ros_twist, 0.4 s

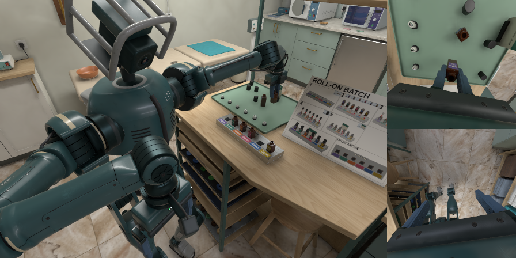R 366 -200 232, 0 0 -100, 0 -100 0, 110. L 225 718 118, 7 5 -100, 35 94 7, 25. Base. Camera 580 -347 685, -53 60 -60, 77 64 -4

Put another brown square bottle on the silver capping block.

right_twist: {linear: {x: 0.000, y: 0.000, z: 0.000}, angular: {x: 0.00, y: 0.00, z: 0.00}}
right_gripper: {position: 0.110}
left_twist: {linear: {x: -0.135, y: -0.238, z: 0.007}, angular: {x: -0.13, y: 0.11, z: 1.33}}
left_gripper: {position: 0.000}
cmd_vel: {linear: {x: 0.000, y: 0.000}, angular: {z: 0.000}}
